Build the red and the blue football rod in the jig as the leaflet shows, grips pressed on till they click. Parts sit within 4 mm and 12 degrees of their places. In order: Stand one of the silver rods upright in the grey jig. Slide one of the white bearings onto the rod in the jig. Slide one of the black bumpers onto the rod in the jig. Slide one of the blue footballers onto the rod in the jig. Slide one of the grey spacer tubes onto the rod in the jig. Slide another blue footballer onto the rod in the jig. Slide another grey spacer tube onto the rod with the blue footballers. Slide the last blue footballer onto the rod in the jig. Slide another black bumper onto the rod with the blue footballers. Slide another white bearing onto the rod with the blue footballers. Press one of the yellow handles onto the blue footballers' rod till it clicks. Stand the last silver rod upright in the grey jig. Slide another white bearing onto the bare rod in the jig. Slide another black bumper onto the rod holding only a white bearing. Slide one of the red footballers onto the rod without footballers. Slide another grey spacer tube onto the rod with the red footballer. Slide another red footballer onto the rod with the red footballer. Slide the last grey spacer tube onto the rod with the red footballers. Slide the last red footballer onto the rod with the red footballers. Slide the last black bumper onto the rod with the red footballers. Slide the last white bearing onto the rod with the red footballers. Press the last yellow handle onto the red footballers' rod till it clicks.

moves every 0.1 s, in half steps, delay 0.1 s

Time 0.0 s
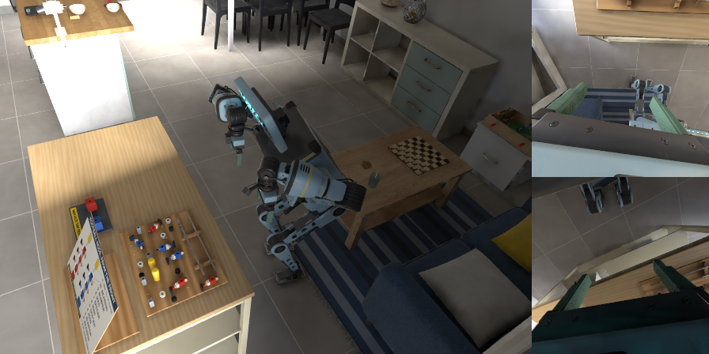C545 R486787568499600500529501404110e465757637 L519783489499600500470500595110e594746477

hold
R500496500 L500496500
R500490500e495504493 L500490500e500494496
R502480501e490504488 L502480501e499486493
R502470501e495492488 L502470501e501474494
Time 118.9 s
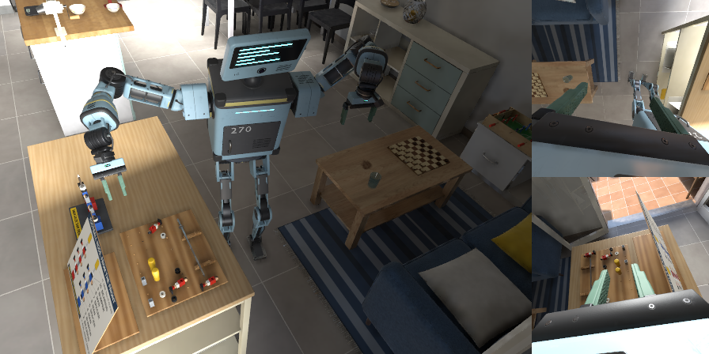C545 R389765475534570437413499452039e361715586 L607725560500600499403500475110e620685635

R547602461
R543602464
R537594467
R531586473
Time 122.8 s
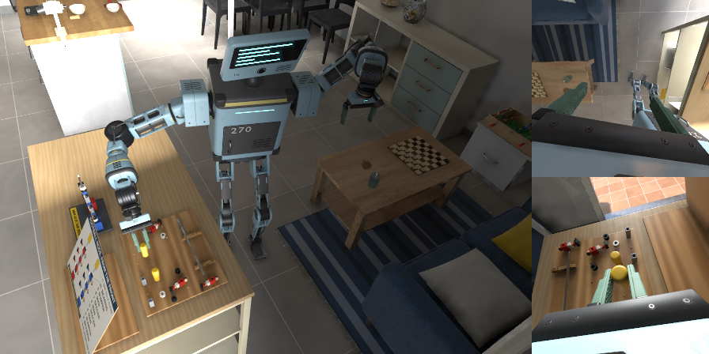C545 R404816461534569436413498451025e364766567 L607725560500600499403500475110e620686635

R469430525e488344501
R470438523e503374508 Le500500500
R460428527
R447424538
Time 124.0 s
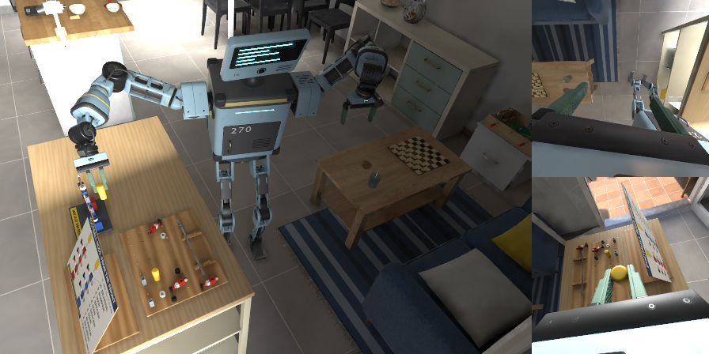C545 R367763487534569436412499452025e361714596 L607725560500600499403500475110e620686635

R420440556
R417448557
R425466551
R438488543
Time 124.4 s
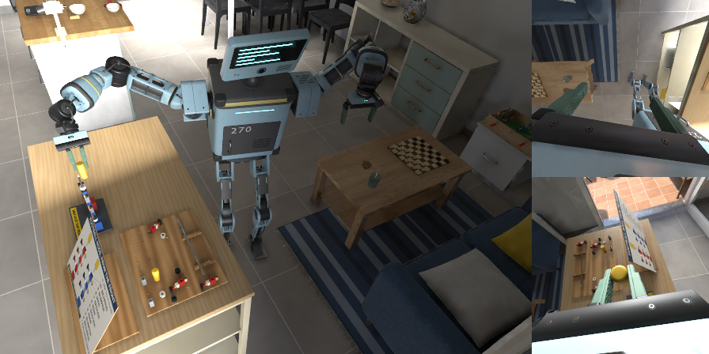C545 R349750500534569436412499452025e362713604 L607725560500600499403500475110e620686635

R460510527
R481526511
R495530502
R500524500
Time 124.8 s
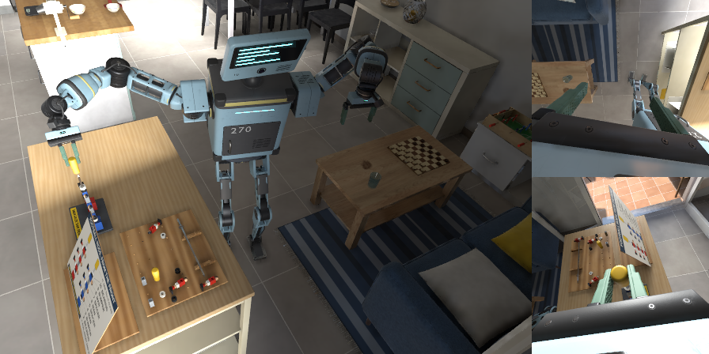C545 R342753505534569436412499452025e361715606 L607725560500600499403500475110e620686635

R500520500
R500518500
R500514500
hold
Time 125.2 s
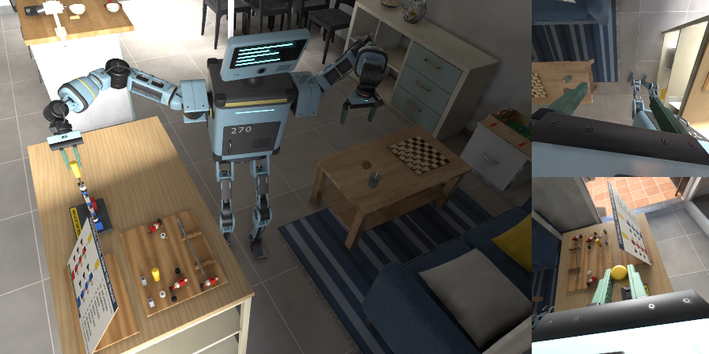C545 R342757505534569436412499452025e361717607 L607725560500600499403500475110e620686635

hold
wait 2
R500508500
R500514500
R500516500
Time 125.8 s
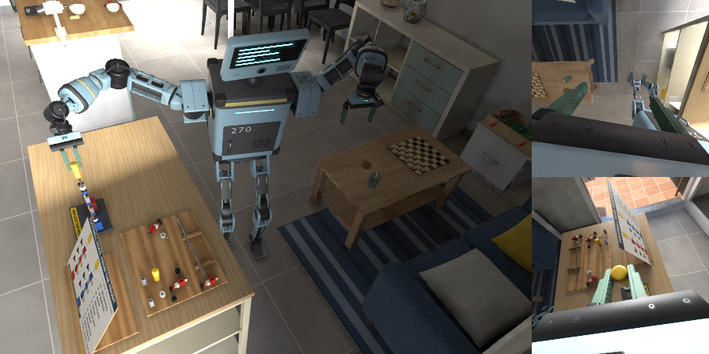C545 R342758505534569436412499452025e360717607 L607725560500600499403500475110e620685635

R500516500
R500516500
R499518502
R500526500
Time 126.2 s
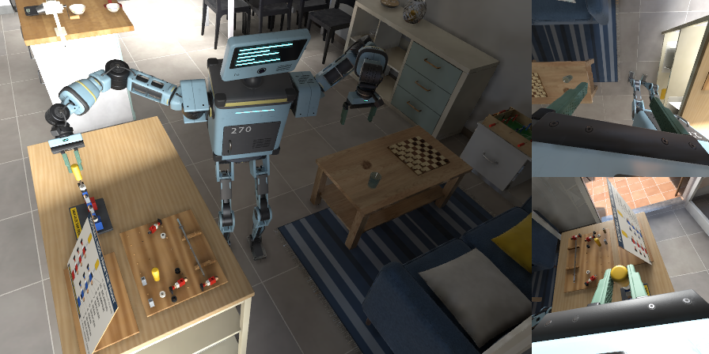C545 R342761505534569436412499452025e360718607 L607725560500600499403500475110e620685635

R501530498
R499530497
R499528497
R499518497
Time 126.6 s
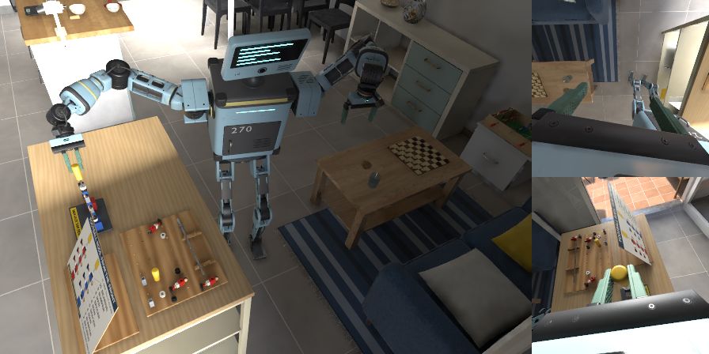C545 R342761505534568435412498453025e360719607 L608725560500600499403499475110e620685635

R499508497
R499496497
R500484500
R499474502
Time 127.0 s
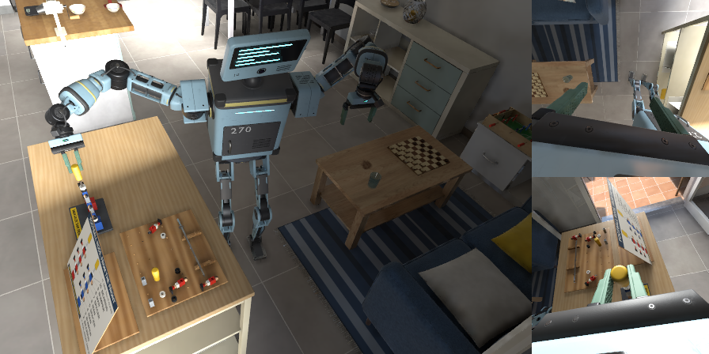C545 R342760505534569436412499452025e360718607 L607725560500600499403500475110e620686635

R499474502
R499484502
hold
R500498500502500501500
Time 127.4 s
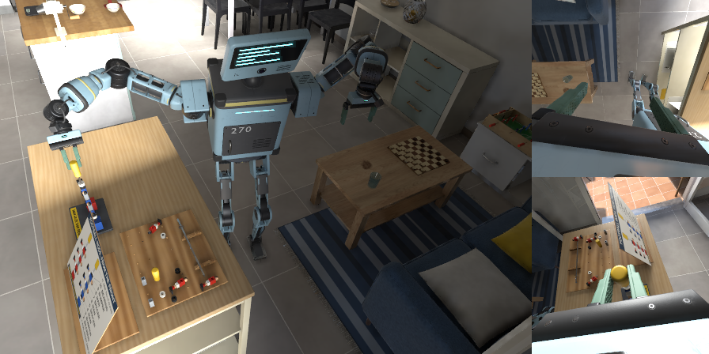C545 R342756505534569436412499452025e361717607 L607725560500600499403500475110e620686635

hold
hold
hold
R499510502
R499522502
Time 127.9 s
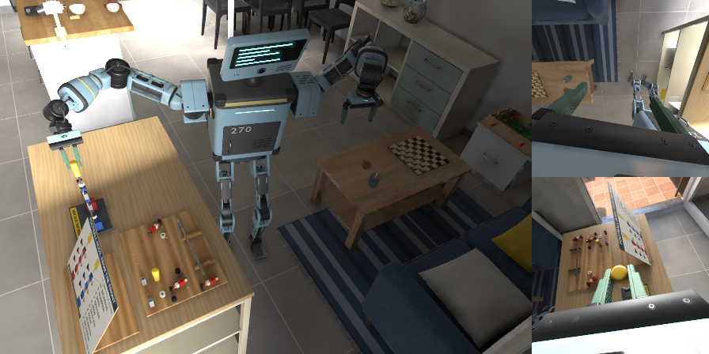C545 R342756505534569436412499452025e361717606 L607725560500600499403500475110e620685635

R502522501
R500516500
R499508502
R499502502500500500514
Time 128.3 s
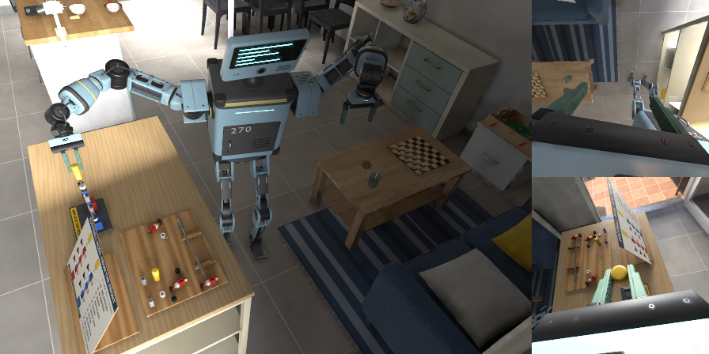C545 R342761505534569436412499452025e360718607 L607725560500600499403500475110e620685635

hold
hold
R500502500
hold
hold
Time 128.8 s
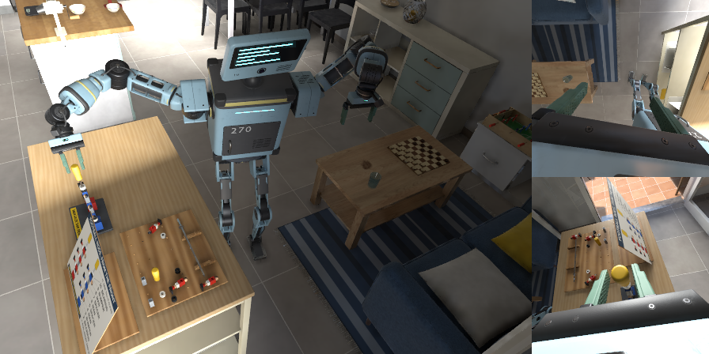C545 R342761505534569436412499452039e360718607 L607725560500600499403500475110e620685635

R493490514
R486480531
R485476546502500501500
R495484554505500503500
